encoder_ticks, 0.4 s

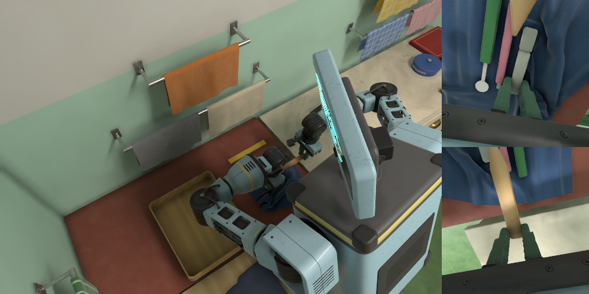R joints 89 48 -84 130 71 -91 -3, 353 -182 75, 0 0 -100, 99 -10 0, 21. L joints 90 17 -93 110 -113 89 -1, 354 13 26, -1 1 -100, -100 9 1, 15. Torso joints 444. Base. Camera -16 511 1220, 45 -32 -83, -61 -79 -3
3066,2598,1089,3529,2858,1013,2011,21,3069,2239,989,3305,763,3061,2041,15,444,0,0,2048

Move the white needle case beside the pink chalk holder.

3065,2598,1089,3529,2859,1013,2011,11,3064,2237,984,3297,757,3055,2037,8,444,0,0,2048
